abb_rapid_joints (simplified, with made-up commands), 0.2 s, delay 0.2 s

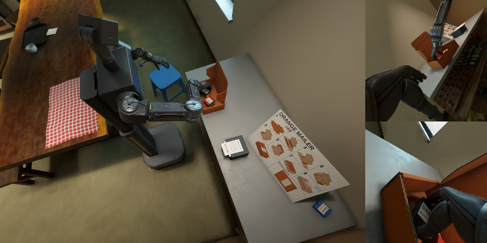R joints 70 13 -110 88 20 -55 73, 519 45 39, 17 -12 -98, 84 53 9, 60, tips 13 2 104, 18 74 106, 4 75 105, -11 75 102, -23 72 92. L joints -54 20 36 136 85 -48 -55, 271 301 124, 33 -19 -93, -80 46 -38, 78, tips 13 6 105, 17 -84 106, 3 -85 105, -11 -85 102, -23 -84 88. Torso joints 830. Base. Camera 296 -682 1119, 0 45 -89, 95 -27 -14
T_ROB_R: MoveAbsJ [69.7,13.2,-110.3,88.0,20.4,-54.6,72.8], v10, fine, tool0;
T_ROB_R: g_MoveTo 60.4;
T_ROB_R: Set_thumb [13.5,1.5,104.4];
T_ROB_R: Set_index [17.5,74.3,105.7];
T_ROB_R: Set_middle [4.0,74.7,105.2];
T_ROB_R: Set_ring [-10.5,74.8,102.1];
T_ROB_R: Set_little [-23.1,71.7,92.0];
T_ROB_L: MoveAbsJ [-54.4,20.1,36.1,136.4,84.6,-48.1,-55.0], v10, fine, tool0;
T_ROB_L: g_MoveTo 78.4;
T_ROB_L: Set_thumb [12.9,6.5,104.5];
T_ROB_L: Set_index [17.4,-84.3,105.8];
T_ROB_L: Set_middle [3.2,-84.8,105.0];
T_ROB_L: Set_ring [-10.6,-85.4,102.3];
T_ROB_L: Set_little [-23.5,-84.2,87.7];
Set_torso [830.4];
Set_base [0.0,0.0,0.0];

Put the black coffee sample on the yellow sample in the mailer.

T_ROB_R: MoveAbsJ [69.7,13.7,-110.3,88.3,20.3,-54.5,72.7], v10, fine, tool0;
T_ROB_R: g_MoveTo 45.4;
T_ROB_R: Set_thumb [13.8,24.4,103.3];
T_ROB_R: Set_index [17.5,62.2,105.1];
T_ROB_R: Set_middle [4.3,68.7,104.5];
T_ROB_R: Set_ring [-10.2,70.4,102.1];
T_ROB_R: Set_little [-23.2,72.3,92.0];
T_ROB_L: g_MoveTo 78.9;
T_ROB_L: Set_thumb [13.1,6.8,104.6];
T_ROB_L: Set_middle [3.3,-85.2,105.8];
T_ROB_L: Set_ring [-10.6,-85.6,102.2];
T_ROB_L: Set_little [-23.5,-84.4,87.6];
